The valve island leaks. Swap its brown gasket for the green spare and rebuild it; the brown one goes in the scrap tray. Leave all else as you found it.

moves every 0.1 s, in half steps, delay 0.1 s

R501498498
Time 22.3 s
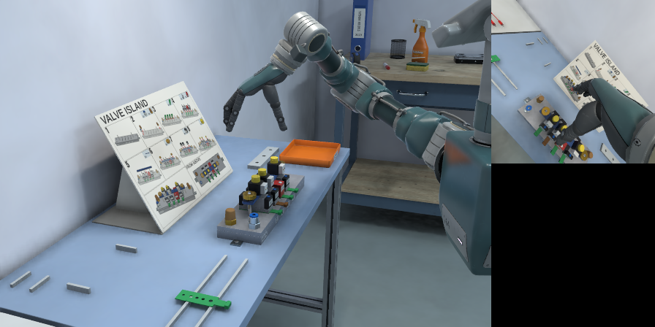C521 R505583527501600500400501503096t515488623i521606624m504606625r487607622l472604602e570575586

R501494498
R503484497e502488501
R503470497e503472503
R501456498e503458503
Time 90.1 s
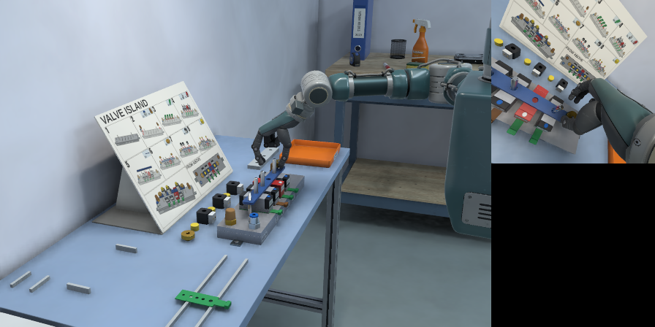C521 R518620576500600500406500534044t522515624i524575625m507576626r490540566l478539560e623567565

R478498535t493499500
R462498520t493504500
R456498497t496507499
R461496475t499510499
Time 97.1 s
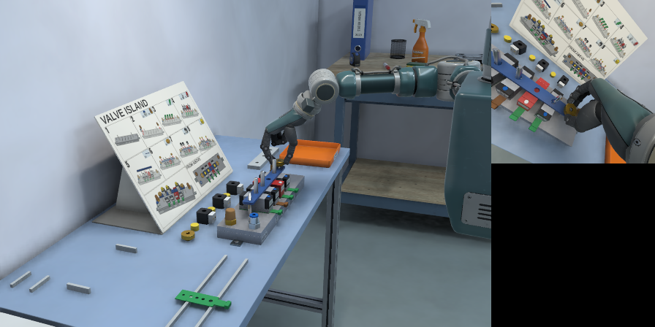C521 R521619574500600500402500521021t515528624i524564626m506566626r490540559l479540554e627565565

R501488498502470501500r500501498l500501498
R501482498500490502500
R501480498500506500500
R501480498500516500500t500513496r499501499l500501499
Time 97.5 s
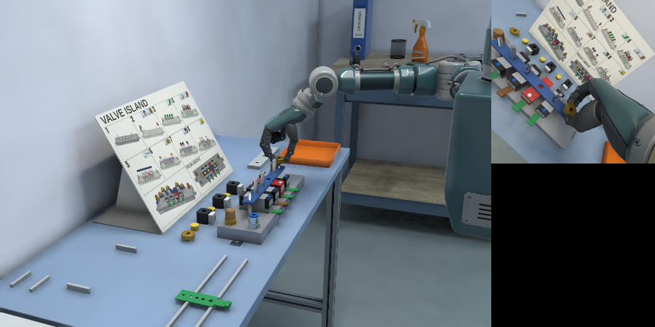C521 R521616574500600500401500512021t515528624i524564626m506565625r490541557l479541552e627565565

R501486498500514500500
hold
R499496496500502500500r500502499
hold
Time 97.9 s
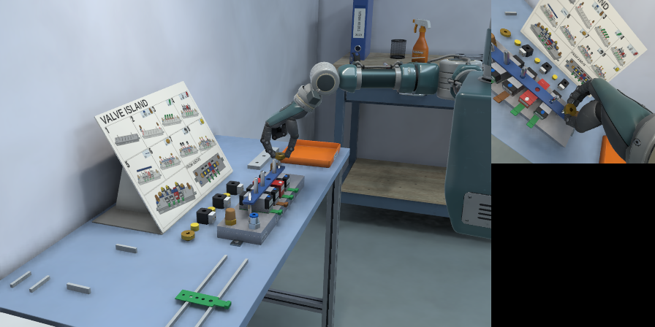C521 R521615574500600500402500517021t515528624i523563625m506565625r490542556l478541551e627565565

hold
R501494498
R504488501
R516478521500502500500
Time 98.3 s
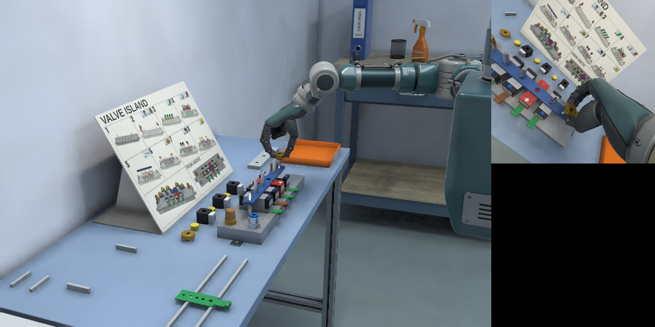C521 R521614575500600500402500517021t515528624i523563625m506565625r490543556l478541551e627564565

R530474544500506500500
R544500565500510500500
R551534576500512500500
R552560580500514500500
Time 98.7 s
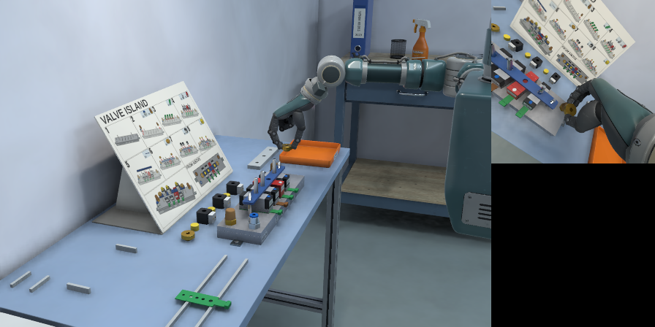C521 R529615587500600500403500523021t515528624i523563625m506565625r490543556l478541551e633564564

R547570577500514500500
R543574570500514500500
R539574562502512500500
R529566542502508500500
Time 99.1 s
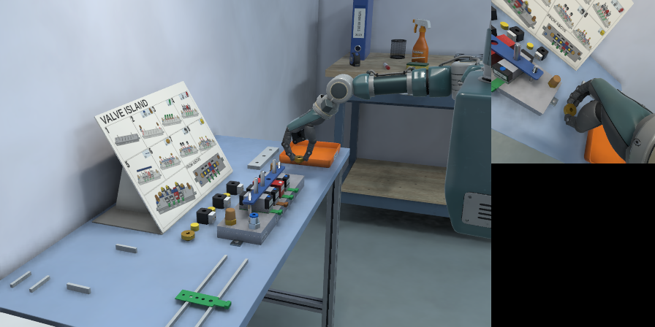C521 R539632603500600500406500533021t515528624i523563625m506565625r490543556l478541551e635565563

R516554521
R505534505
R502518500t501510498i499495499m500494498
R501506496t500503499i500498499m500498499
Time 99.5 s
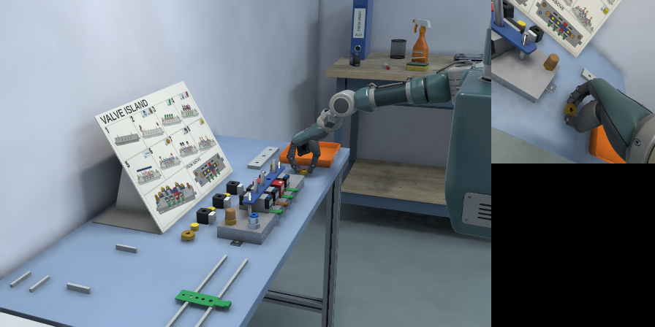C521 R540639605500600500406500534021t515528624i523563626m507565625r490543556l478541551e634567563

R501502496t500499500i500501500m500501500
Rt500499500i500502500
Rt500499500i500502500m500502500
Rt500498500i500503500m500503500
Rt500494500i500507500m500506500r500499501l500499501
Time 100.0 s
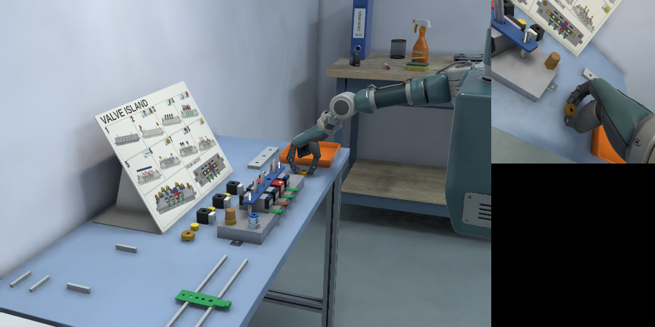C521 R540639605500600500406500534026t515526624i524566625m507568625r490543556l478541551e634567563

Rt500492500i500509500m500508500r500500503l501498503
R500496498t500494500r500499505l501498505
R500490498r500497505
R501484498r500498505
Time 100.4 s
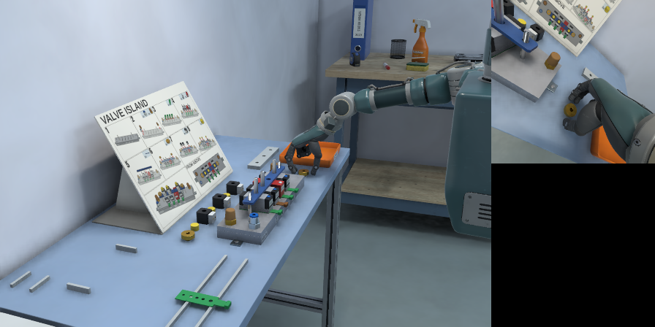C521 R540639605500600500406500534041t515518624i524575625m507575625r490542561l479539555e634567563

R501486496r500499504l500500502
hold
Rr500500502l500500502
Rr500500502l500500502
R501498498
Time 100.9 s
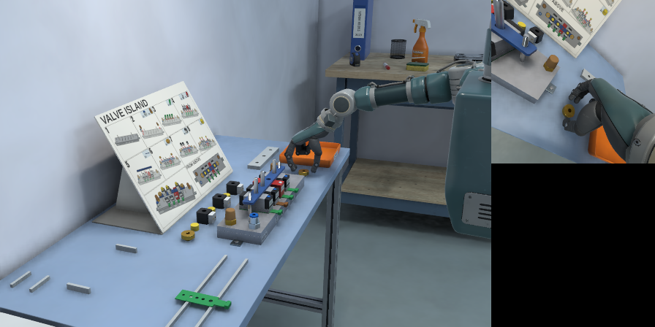C521 R540637605500600500406500534042t515518624i524575625m507576625r490540566l478539559e634567563

Rt500498501i499504501m499496498
Rt500489502i497514502m499483489
Rt500479501i495523500m499472472
Rt500475498i494525497m500475461
Rt501481497i495517496m501486466
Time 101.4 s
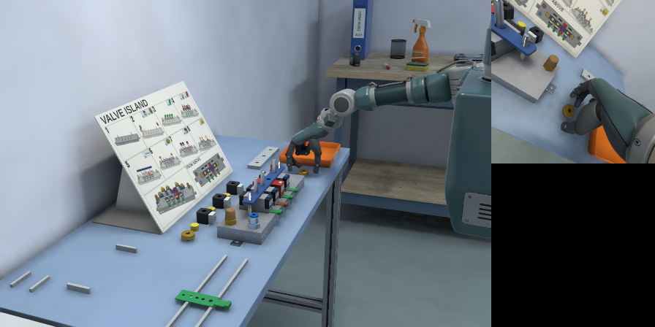C521 R540637605500600500406500534055t514502626i520594627m505552605r490540566l478539559e634567563

Rm501496478
Ri498502499
Rm500500495
hold
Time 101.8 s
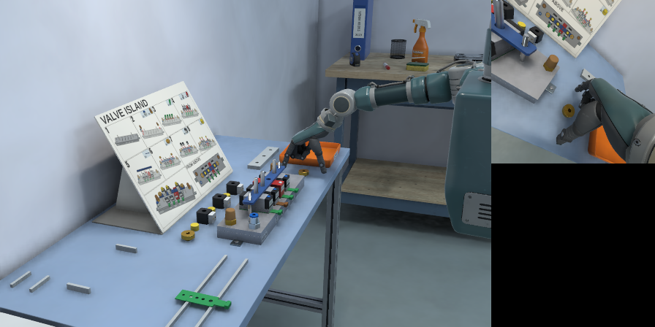C521 R540637605500600500406500534072t515488623i515606623m506544575r490540566l478539559e634567563

hold
R494480485t500507501i500491502
R489458472t500512501i500485502
R480434456t500514500i500483496
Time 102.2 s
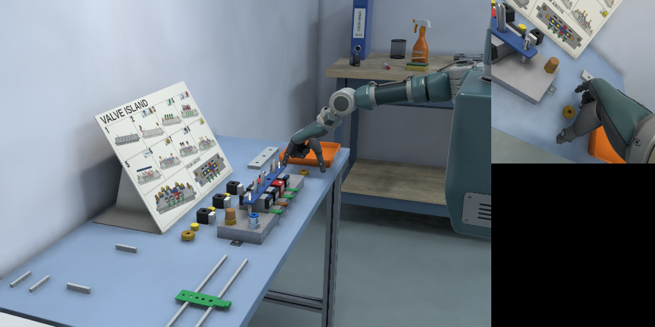C521 R539633603500600500406500534061t515495624i515597625m506544574r490540566l478539559e635566563

R476420446t500512496i500487492
R471422435t499511489i500489484e500484502
R466432426t500512484i501490487e493484504
R459458413t501510486i501497492e483494504
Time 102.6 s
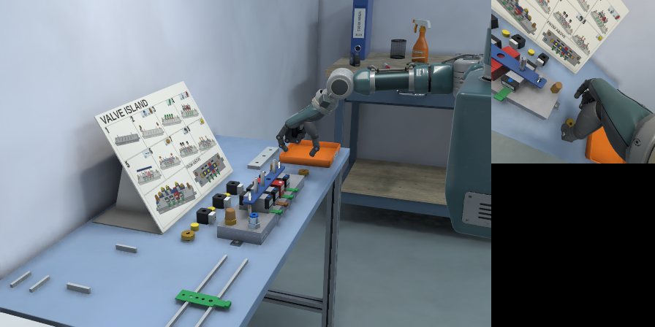C521 R532617589500600500406500534032t516513611i516577609m506544574r490540566l478539559e636563563

R455482406t501505492i501497497
R452498403t500503497i500498499
R452500401
R454500400t500504499i501495499m500500498r500500498l501500499
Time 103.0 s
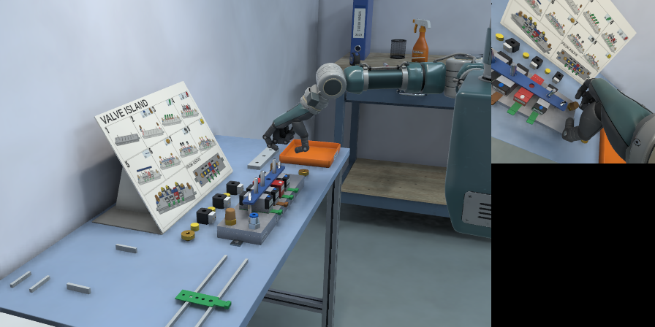C521 R523616571500600500406500534027t516517606i516576607m506544574r490540566l478539559e629564564

R455500404t500501500i500499500m500499500r500499500l501500500
R459504412
R464510423m500500501r500500501l500500501
R473510443i500501500
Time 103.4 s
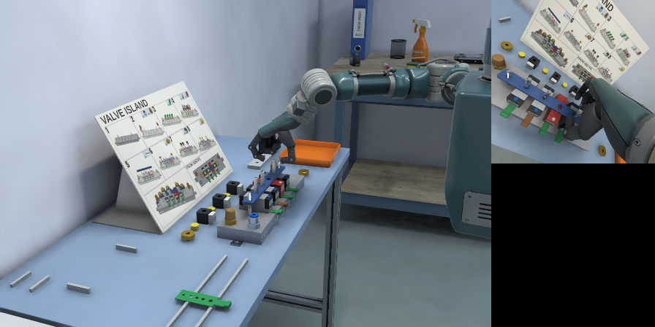C521 R514617553500600500406500534025t516519606i516574607m506543574r490540566l479539559e618567565

R485508465
R494504483
hold
R501498498
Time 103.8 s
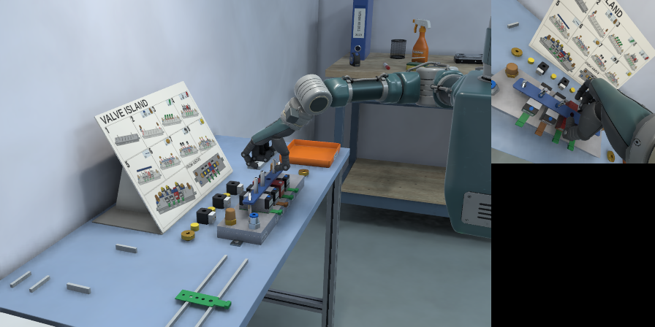C521 R512619549500600500406500534025t516519606i516575607m506544574r490540566l479539559e614569565

Rt500502500i500498500
Rm500500499r500500499
Rm501500500r500500499
Rt500502500i500498500m500500499
Rt500501500i500500501m500500501r500500501
Ri500498500m499500500r499500500
Ri500501500m500500501r500500501
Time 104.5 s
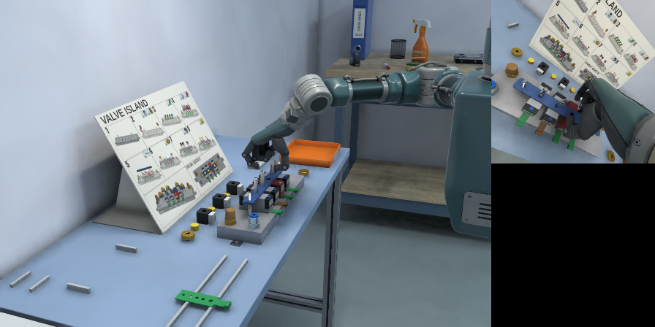C521 R512619549500600500406500534022t516521606i517573608m506544575r490540566l479539560e614569565

Rt500499500
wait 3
R501518498
R501536498e502504500
R501540498
R501532498t501503500i500497500
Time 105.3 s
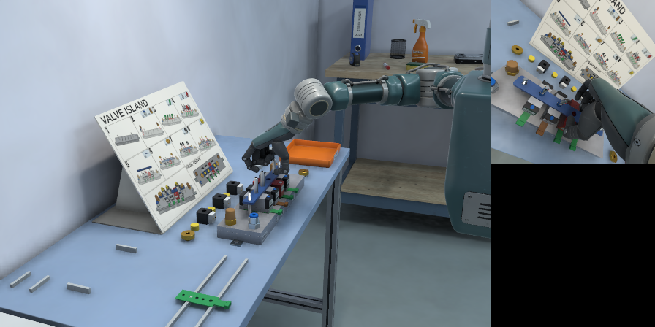C521 R512623549500600500406500534022t516521606i517573608m506544575r490540566l479539560e614569565

R501526496t501505500i501495500
R501520498
R500510498i500497500
Rt500499499i500499499m500500499r500500499
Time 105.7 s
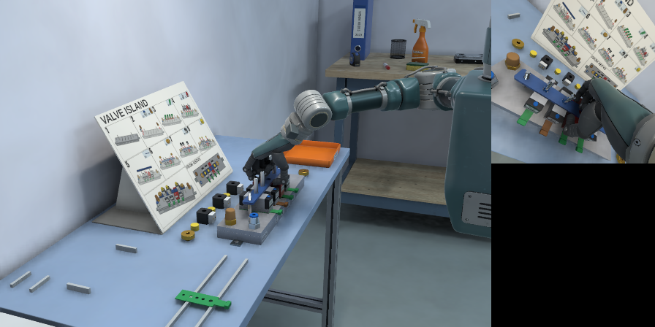C521 R512629549500600500406500534015t517525606i517568608m506544575r490540566l479539560e614571565

Rt500503499i500495498m500500497r500500497l500500498
Rt500505498i501493497l501500497
Rt500508498i501491497m500500497r500500497
Rt501507498m500500497r500500497l501501497
